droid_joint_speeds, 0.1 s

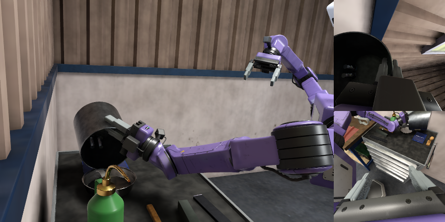R joints 142 67 85 124 122 77 -43, 340 -86 316, 16 73 -66, 99 -11 12, 94. L joints 121 67 37 99 -65 66 38, 675 430 193, 91 10 39, -39 -5 92, 14. Torso joints 745. Camera 232 1030 405, 40 -89 -22, -91 -42 6

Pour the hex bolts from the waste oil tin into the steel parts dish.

[0.00, 0.00, 0.00, 0.00, 0.00, 0.00, 0.00, 0.00, -0.10, 0.02, 0.01, -0.01, -0.17, 0.26, 0.11, 1.00, 0.000]
